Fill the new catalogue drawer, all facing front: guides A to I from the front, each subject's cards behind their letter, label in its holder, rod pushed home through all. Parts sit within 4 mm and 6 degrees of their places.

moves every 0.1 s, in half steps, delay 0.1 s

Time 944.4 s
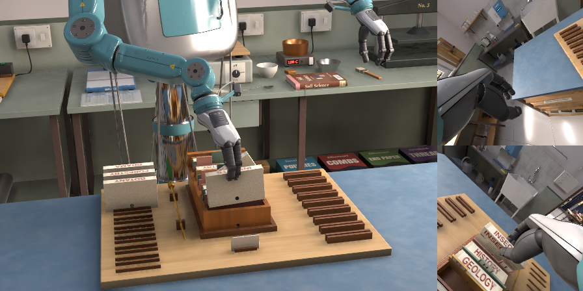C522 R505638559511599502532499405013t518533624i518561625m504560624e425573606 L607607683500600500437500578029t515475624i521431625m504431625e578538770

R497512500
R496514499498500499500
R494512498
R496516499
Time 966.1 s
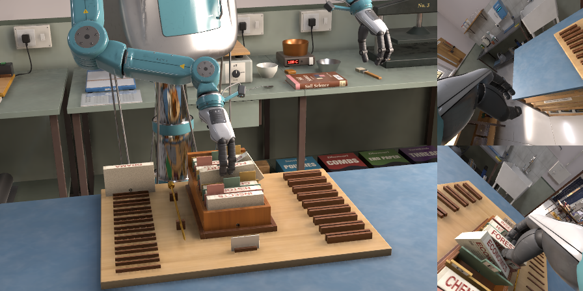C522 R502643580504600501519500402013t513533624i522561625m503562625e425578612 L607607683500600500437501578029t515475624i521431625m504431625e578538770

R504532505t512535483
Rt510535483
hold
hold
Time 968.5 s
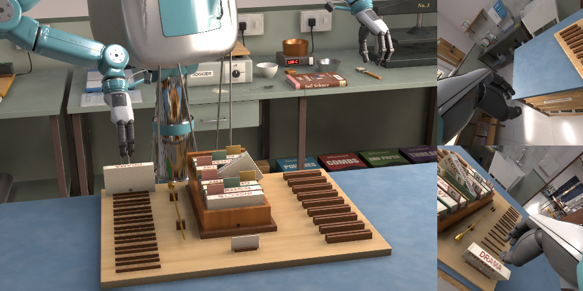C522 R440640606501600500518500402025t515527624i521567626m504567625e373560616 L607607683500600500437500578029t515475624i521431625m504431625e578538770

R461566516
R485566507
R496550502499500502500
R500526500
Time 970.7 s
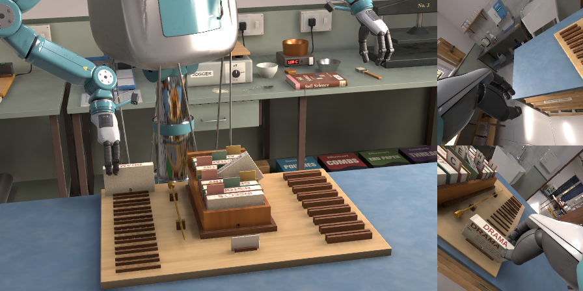C522 R432654609500600500518500402013t514531624i519560625m504560625e371562621 L607607683500600500437500578029t515475624i521431625m504431625e578538770

hold
Rt508535483
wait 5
R500474500
R502444501
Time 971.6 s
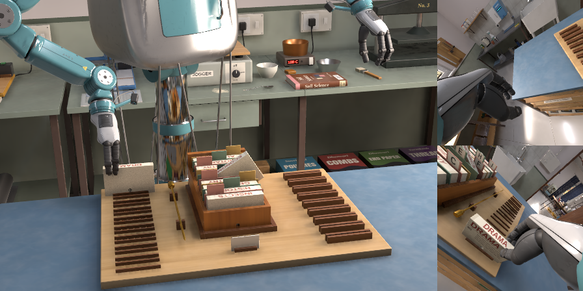C522 R432654609500600500518500402013t515531624i519560625m504560625e371562621 L607607683500600500437500578029t515475624i521431625m504431625e578538770

R504418501e486454475
R512404501e489452472
R526402505
R542408504
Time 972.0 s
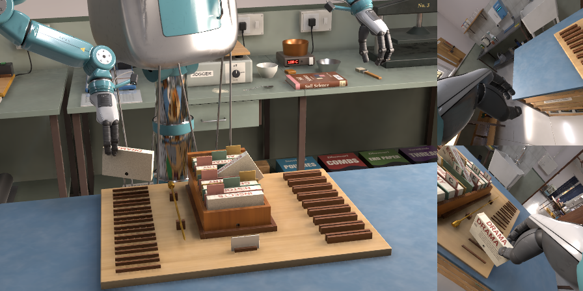C522 R433639609500600500518500402012t521532624i518561626m504557624e368554616 L607607683500600500437500578029t515475624i521431625m504431625e578538770

R565428493501500498500
R582450483504500495500
R593472474502500494500
R595488468500500493500
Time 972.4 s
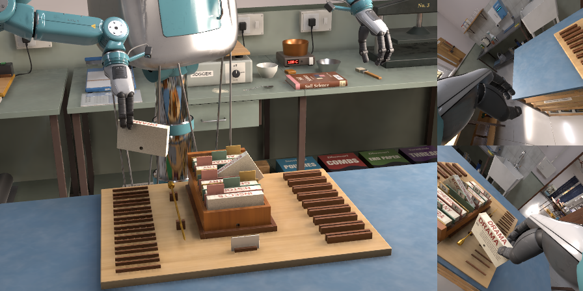C522 R446623608502600501518501402011t523532624i518561626m504556624e372556614 L607607683500600500437500578029t515475624i521431625m504431625e578538770

R596494467503500492500e572550486
R598494465503500492500e576544484
R599496466502500491500e578540488
R598496468502500491500e580534492
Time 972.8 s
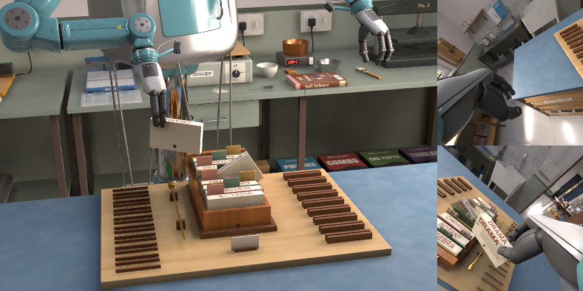C522 R467621601506600503518502402011t523532624i518561626m504556624e387568611 L607607683500600500437500578029t515475624i521431625m504431625e578538770

R595498468503500492500e580526492
R587502470502500494500
R561514478501500496500
R534524488
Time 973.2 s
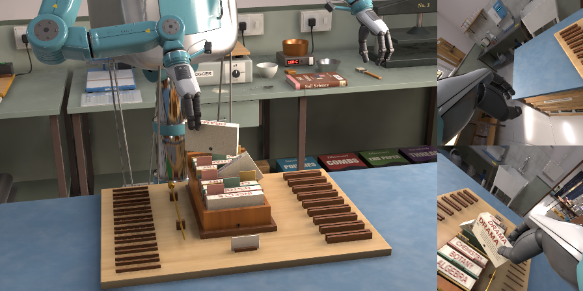C522 R487621594511599505518503402011t523532624i518561626m504556624e404574609 L607607683500600500437500578029t515475624i521431625m504431625e578538770

R512522497500500497500
hold
hold
hold
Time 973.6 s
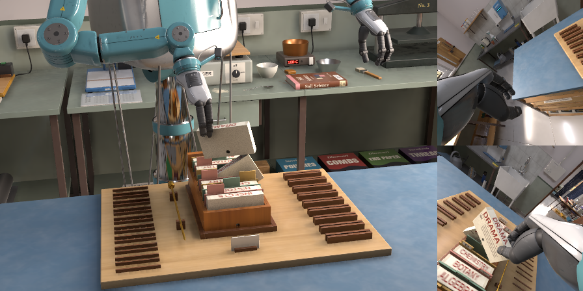C522 R492625593513599505517502402011t524533623i518561626m504556623e407576610 L607607683500600500437500578029t515475624i521431625m504431625e578538770

R498502499496488505500
R498502499492476507500
R500500500491470508500t497534484
R503500500490470510500t493535483
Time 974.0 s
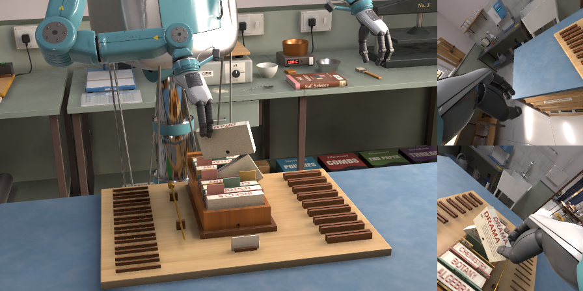C522 R491625592510599503526500403010t525533623i518561626m504555623e406575610 L607607683500600500437500578029t515475624i521431625m504431625e578538770

R503500500490470510500
R500500500491470508500
R499500502493470510500t493534483
R500500500493474510500
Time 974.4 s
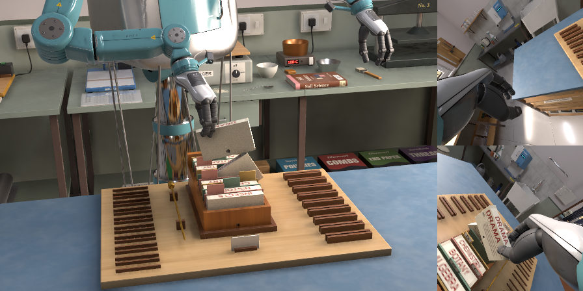C522 R491625592503600497546496411010t524533623i518561626m504555623e405572607 L607607683500600500437500578029t515475624i521431625m504431625e578538770

R502502501495484506500e498488489
R500504500
R500512500500498500500
R500522500
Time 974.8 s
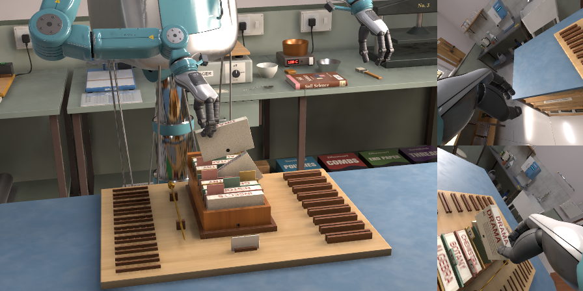C522 R491625592500600493557494418010t524533623i518561626m504556623e404570605 L607607683500600500437500578029t515475624i521431625m504431625e578538770

R500528500
R501526498
R502530501
R500534503
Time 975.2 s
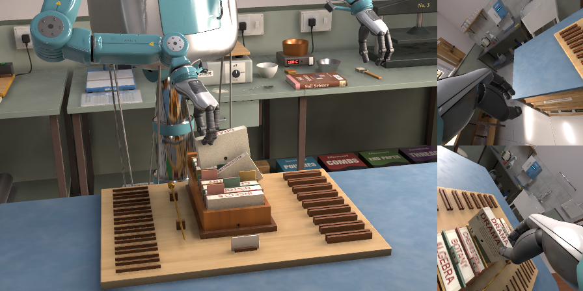C522 R491630592500600493557494418012t520533623i518561626m504558624e404571607 L607607683500600500437500578029t515475624i521431625m504431625e578538770

R500534503
R502532504
R504524505
R505514506
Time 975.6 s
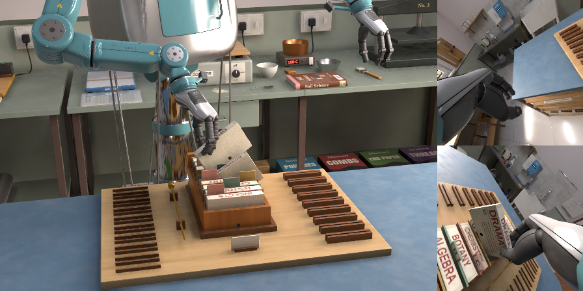C522 R490636591500600493557494418013t517533623i518561626m504560625e405573609 L607607682500600500437500578029t515475624i521431625m504431625e578538770

R505512506
R505512506
hold
hold
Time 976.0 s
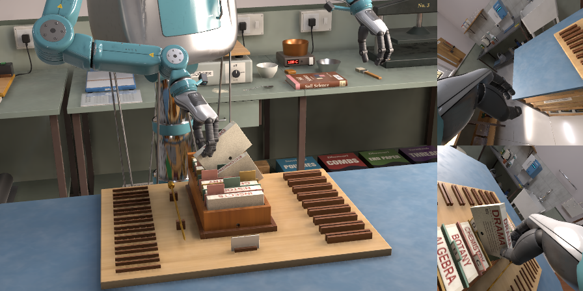C522 R490637591500600492557494418013t516533623i518561626m504559625e405574609 L607607683500600500437500578029t515475624i521431625m504431625e578538770

R502488504
R500466500500500500500
R500454497
R500454497498502503500e502484484
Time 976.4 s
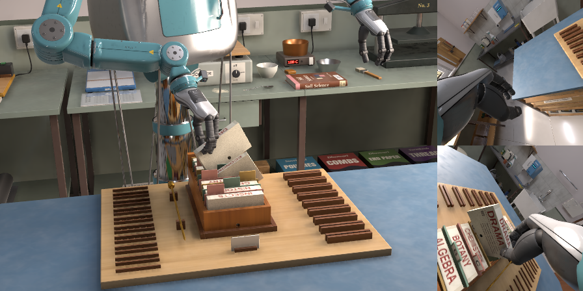C522 R491634591500600493557494418013t516533623i518561626m504560625e404573608 L607607683500600500437500578029t515475624i521431625m504431625e578538770

R502470501496508512500e528496489
R506488499491516523500
R509498502489520529500
R508498503488520531500
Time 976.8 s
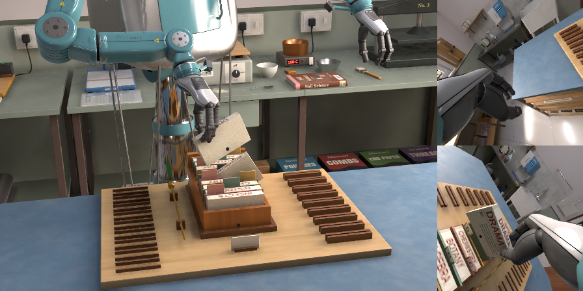C522 R490628591491599489552496415013t516533623i518561626m504560625e409572606 L607607683500600500437500578029t515475624i521431625m504431625e578538770

R506498502489522529500
R506498502489522529500
R507498500488520531500
R507500500488520531500
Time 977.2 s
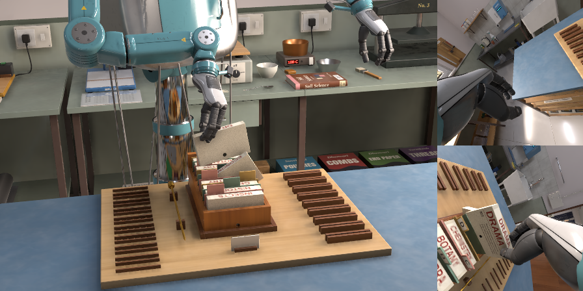C522 R491627591468593484539498408013t516533623i518561626m504560625e424576609 L607607683500600500437500578029t515475624i521431625m504431625e578538770

R507500500489520529500
R506500502490520527500
R503502500493512517500t505534483
hold
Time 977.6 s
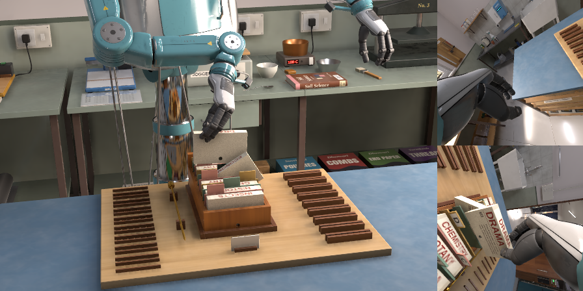C522 R491627591446583484525497403013t516533623i518561626m504560625e439576614 L607607683500600500437500578029t515475624i521431625m504431625e578538770

R500502500500500500500
R500502500
hold
Rt504534483
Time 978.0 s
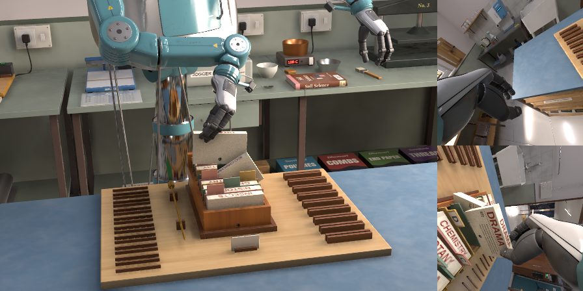C522 R491627591444581484524497403013t516533623i518561626m504560625e441576614 L607607683500600500437500578029t515475624i521431625m504431625e578538770

hold
hold
R500494500
R502488501501500498500
R504488505505496486500
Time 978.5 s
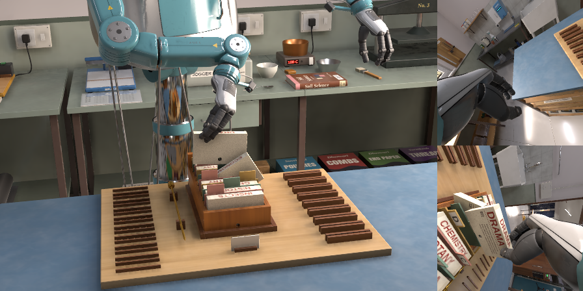C522 R491627591444581484524497403013t516533623i518561626m504560625e441576614 L607607683500600500437500578029t515475624i521431625m504431625e578538770

R506494509508492476500e463500486
R502500507507494480500
R500504503
hold
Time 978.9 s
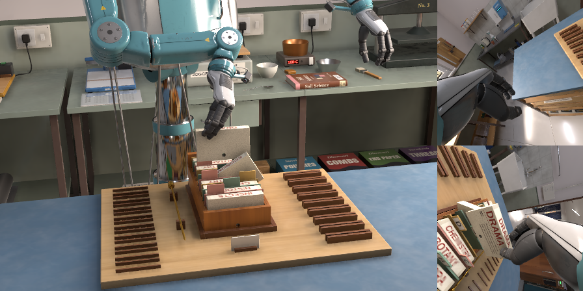C522 R492626592455588485527498404013t517533623i518561626m504560625e436576612 L607607683500600500437500578029t515475624i521431625m504431625e578538770

R502502501
hold
hold
hold
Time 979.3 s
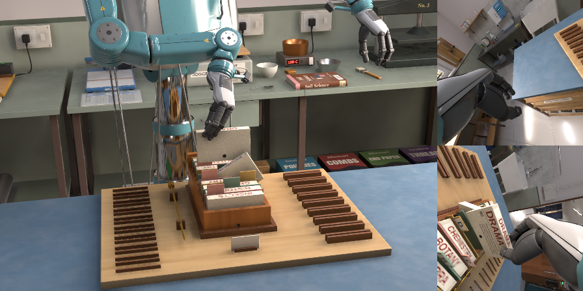C522 R493626593455588486527498404013t517533623i518561626m504560625e435576612 L607607683500600500437500578029t515475624i521431625m504431625e578538770

hold
R500498500502494494500
R499496502505490489500
hold
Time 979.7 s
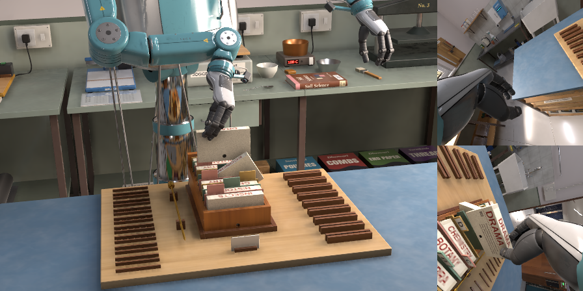C522 R493626593456589485529498404013t517533623i518561626m504560625e434576612 L607607683500600500437500578029t515475624i521431625m504431625e578538770

R498500499502498497500
R501506498
R500514500
R500522500
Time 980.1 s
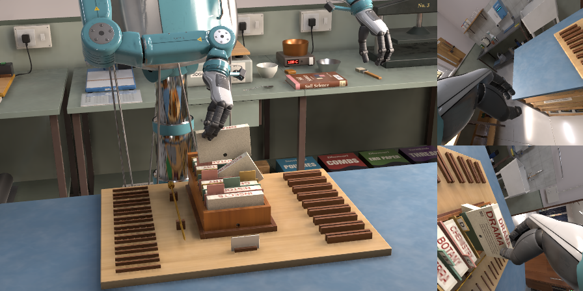C522 R493627593460591486532499405013t517533623i518561626m504560625e432576611 L607607683500600500437500578029t515475624i521431625m504431625e578538770

R500528500
R500532500
R500532500
R502530501
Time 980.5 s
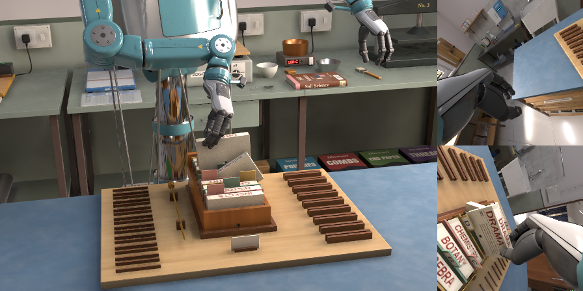C522 R493633593460591486532500405013t517533623i518561626m504560625e432578613 L607607683500600500437500578029t515475624i521431625m504431625e578538770

R500526503
R499518502
R500510500
hold
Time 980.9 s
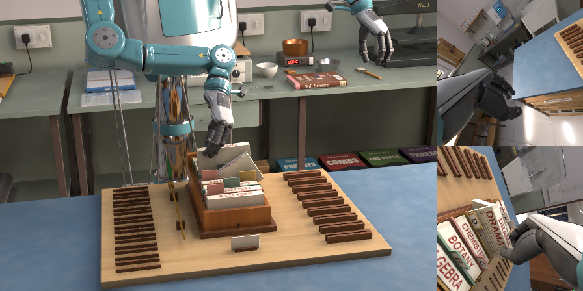C522 R493638593460591486532500405013t517533623i518561626m504560625e432579615 L607607683500600500437500578029t515475624i521431625m504431625e578538770

hold
hold
R498506499
R497512500498500499500
R496514499
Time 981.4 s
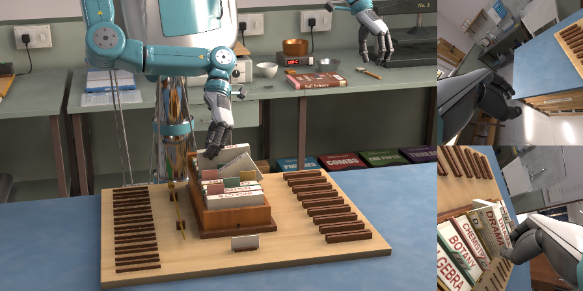C522 R493639593460591486532500405013t517533623i518561626m504560625e432579615 L607607683500600500437500578029t515475624i521431625m504431625e578538770

R494512498
R496514499
R499514502
R504504501499500504500
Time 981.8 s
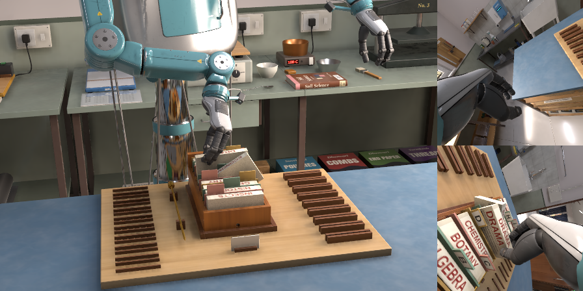C522 R492642592460591486532499405013t517533623i518561626m504560625e432580616 L607607683500600500437500578029t515475624i521431625m504431625e578538770

R507492500498500509500
R509498502498500509500
R506512502498500506500
R504512501499500504500
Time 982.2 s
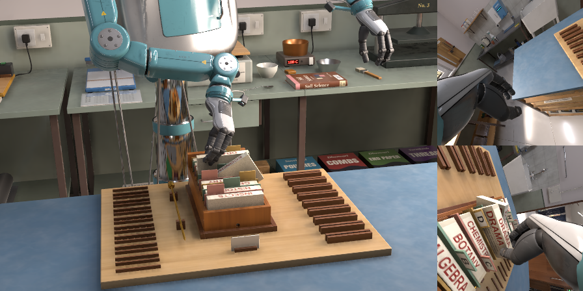C522 R493643593456588485532500405013t517533623i518561626m504560625e435580617 L607607683500600500437500578029t515475624i521431625m504431625e578538770

R502506501
hold
hold
hold
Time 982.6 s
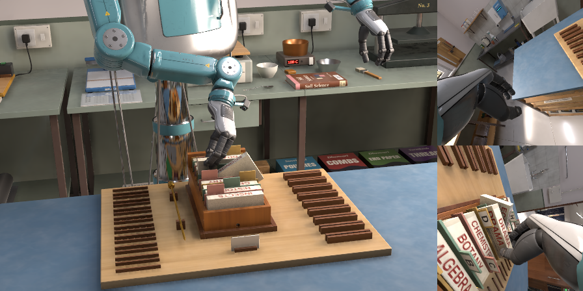C522 R493644593454587485531500405013t517533623i518561626m504560625e437580618 L607607683500600500437500578029t515475624i521431625m504431625e578538770

R500506500
R500510500
R502508501
hold
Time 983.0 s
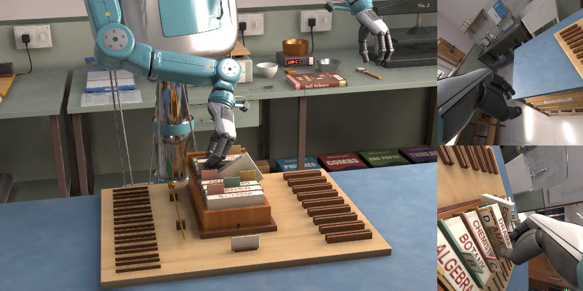C522 R493646593454587485532500405013t517533623i518561626m504560625e437581619 L607607683500600500437500578029t515475624i521431625m504431625e578538770

R500500500
hold
Rt503526489i501480492m501491496
Rt501509497i500493498m500497499
Rt500499500i500501500m500501500
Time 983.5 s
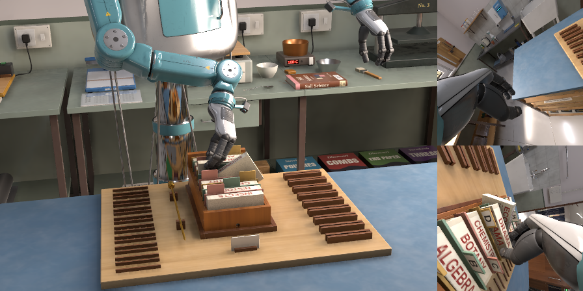C522 R493646593454588485532500405013t517532623i518561626m504560625e437581619 L607607683500600500437500578029t515475624i521431625m504431625e578538770

R500494503e500496493
R500484503t500499500i500502500m500502500
R500464500t499499500i500502500m500502500
R501448498501500498500t499495500i500506500m500506500
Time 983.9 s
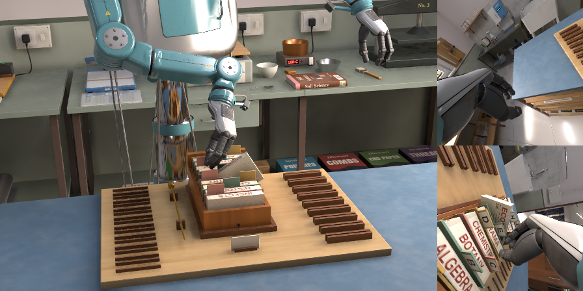C522 R493644593454588484532500405017t518530624i518563626m504562625e437580618 L607607683500600500437500578029t515475624i521431625m504431625e578538770

R502450494503502485500t498494500i502506499m500507500
R506464492506504475500
R504480491508504469500t499498501i502502500
R506490492509504467500
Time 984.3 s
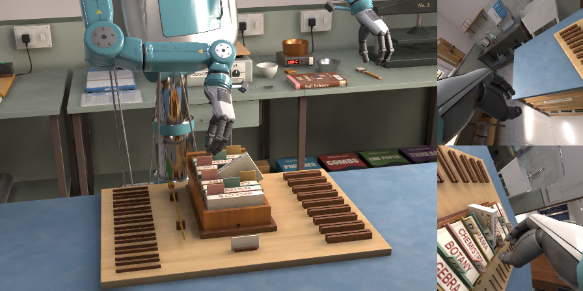C522 R494635592463592487530499405028t516525624i519569625m504568625e432579614 L607607683500600500437500578029t515475624i521431625m504431625e578538770

R506496492508506466500i501500500
R507496490509506464500e456496492
R506496492509504464500t499500500
R506496492508504466500
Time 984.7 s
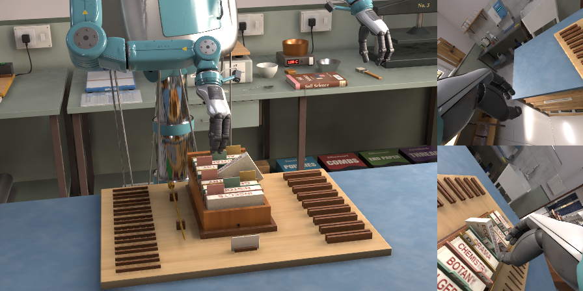C522 R496634591487599494526498404030t516524625i521569625m504569625e423579612 L607607683500600500437500578029t515475624i521431625m504431625e578538770

R506498492508504466500
R506496492509504464500
R506496492509504464500
R506496492509504464500
